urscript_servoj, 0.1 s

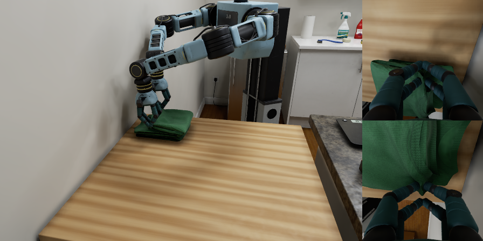R joints 83 7 -106 76 -89 71 -81, 452 33 936, -6 4 -100, 87 -48 -7, 3, tips 19 -11 129, 19 8 129, -19 5 128, -19 -5 128. L joints 85 30 -107 71 -87 76 12, 534 191 938, -9 5 -99, 87 -48 -10, 0, tips 19 5 131, 19 -5 132, -19 -8 129, -19 11 129. Torso joints 805. Base. Camera 730 1208 1425, -28 -86 -43, -95 31 -2
servoj([1.4493, 0.1159, -1.8495, 1.3352, -1.5544, 1.2390, -1.4176]) # right
rq_move(249) # right
set_thumb([0.019, -0.011, 0.129]) # right
set_index([0.019, 0.008, 0.129]) # right
set_middle([-0.019, 0.005, 0.128]) # right
set_ring([-0.019, -0.005, 0.128]) # right
servoj([1.4797, 0.5210, -1.8681, 1.2459, -1.5144, 1.3206, 0.2160]) # left
rq_move(255) # left
set_thumb([0.019, 0.005, 0.131]) # left
set_index([0.019, -0.005, 0.132]) # left
set_middle([-0.019, -0.008, 0.129]) # left
set_ring([-0.019, 0.011, 0.129]) # left
set_torso([0.805])
set_base([0.000, 0.000, 0.0000])

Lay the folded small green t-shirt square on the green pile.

servoj([1.4473, 0.1147, -1.8489, 1.3240, -1.5529, 1.2391, -1.4277]) # right
rq_move(255) # right
set_thumb([0.019, 0.004, 0.123]) # right
set_index([0.019, -0.014, 0.116]) # right
set_middle([-0.019, -0.014, 0.116]) # right
set_ring([-0.019, 0.014, 0.117]) # right
servoj([1.4759, 0.5092, -1.8663, 1.2258, -1.5124, 1.3209, 0.2085]) # left
set_thumb([0.019, -0.016, 0.120]) # left
set_index([0.019, 0.026, 0.112]) # left
set_middle([-0.019, 0.014, 0.116]) # left
set_ring([-0.019, -0.012, 0.117]) # left
set_base([0.000, 0.000, -0.0001])
